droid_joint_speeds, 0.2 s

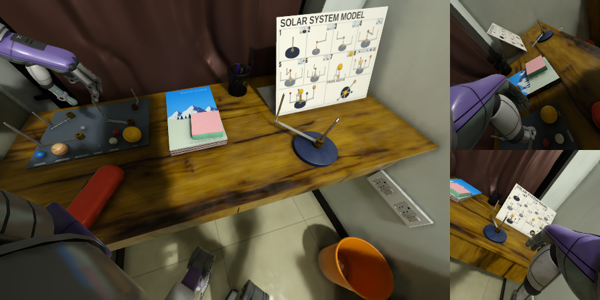R joints 129 111 -83 128 113 -50 -22, 399 -337 200, 21 15 -97, 79 56 26, 96, tips 15 -12 123, 21 106 124, 4 106 125, -13 107 122. L joints 120 121 -78 103 124 -76 -56, 291 513 172, -1 0 -100, -79 61 1, 34, tips 15 -22 124, 23 -71 126, 7 -71 125, -10 -40 66. Torso joints 297. Base. Head 30 55. Camera 182 36 417, 50 29 -82, 50 -87 0

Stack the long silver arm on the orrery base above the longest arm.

[0.00, 0.00, 0.00, 0.00, 0.00, 0.00, -0.01, 0.00, 0.000, 0.000, 0.000, 0.000, 0.000, 0.000, 0.000, 0.000, 0.000, 0.000, 0.000, 0.000, 0.01, 0.08, -0.19, -0.70, 0.08, -0.13, -0.50, 0.65, 0.000, 0.000, 0.000, 0.000, 0.000, 0.000, 0.000, 0.000, 0.000, 0.000, 0.000, 0.000, 0.000, 0.000, 0.000, 0.00, 0.00, 0.00]
